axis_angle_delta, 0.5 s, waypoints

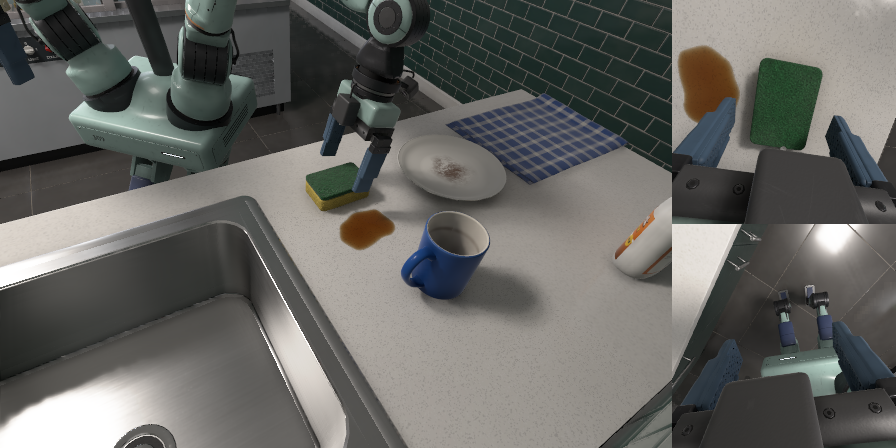R 292 58 1082, 0 0 -100, 0 -100 0, 94. L 183 552 965, 18 -18 -97, -71 -71 0, 94. Camera 671 641 1335, -69 -13 -71, -26 96 7

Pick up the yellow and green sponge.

right position: 0.0 0.0 0.0
left position: 0.6 -0.7 -3.2; rotation: 0.94 -0.27 -0.20 0.1
